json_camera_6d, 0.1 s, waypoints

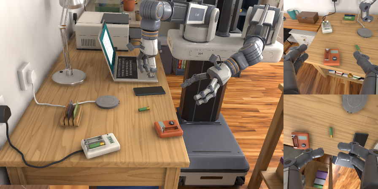R 19 -77 1008, -6 87 50, -36 -48 80, 27, tips 0 -23 130, 12 22 130, -12 22 130. L 177 -11 919, -85 53 1, -25 -42 87, 105, tips 0 62 145, 12 -61 147, -12 -61 147. Camera 1343, 5 -87 -50
{"right": {"position": [0.019, -0.077, 1.008], "rotation": [-0.931, 0.133, -0.341, -0.361, -0.481, 0.799], "gripper": 0.027, "thumb": [0.000, -0.023, 0.130], "index": [0.012, 0.022, 0.130], "middle": [-0.012, 0.022, 0.130]}, "left": {"position": [0.177, -0.011, 0.919], "rotation": [-0.470, -0.734, -0.490, -0.252, -0.420, 0.872], "gripper": 0.105, "thumb": [0.000, 0.062, 0.145], "index": [0.012, -0.061, 0.147], "middle": [-0.012, -0.061, 0.147]}}

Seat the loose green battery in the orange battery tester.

{"right": {"position": [0.017, -0.048, 1.025], "rotation": [-0.926, 0.142, -0.350, -0.374, -0.475, 0.797], "gripper": 0.028, "thumb": [0.000, -0.023, 0.130], "index": [0.012, 0.022, 0.130], "middle": [-0.012, 0.022, 0.130]}, "left": {"position": [0.174, 0.017, 0.936], "rotation": [-0.473, -0.729, -0.495, -0.252, -0.427, 0.868], "gripper": 0.106, "thumb": [0.000, 0.062, 0.145], "index": [0.012, -0.061, 0.146], "middle": [-0.012, -0.061, 0.146]}}
